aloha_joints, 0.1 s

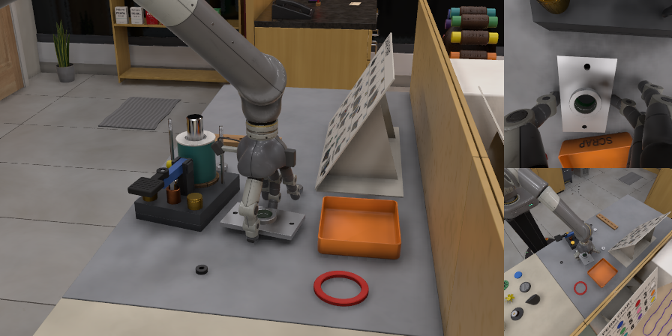R joints -5 58 13 79 -28 52 -65, 690 158 25, 1 2 -100, 26 97 2, 85, tips 0 -59 176, 30 95 176, 0 49 178, -30 108 171. Torso joints 853. Base. Camera 812 -893 625, -12 90 -42, 99 13 -2
[-0.090, 1.007, 0.232, 1.383, -0.497, 0.900, -1.143, 0.56, 0.000, -0.059, 0.176, 0.030, 0.095, 0.176, 0.000, 0.049, 0.178, -0.030, 0.108, 0.171, 0.853, 0.000, 0.000, 0.000]

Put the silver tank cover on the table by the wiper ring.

[-0.091, 1.007, 0.232, 1.382, -0.497, 0.901, -1.142, 0.59, 0.000, -0.063, 0.176, 0.030, 0.096, 0.176, 0.000, 0.052, 0.178, -0.030, 0.108, 0.170, 0.853, 0.000, 0.000, 0.000]
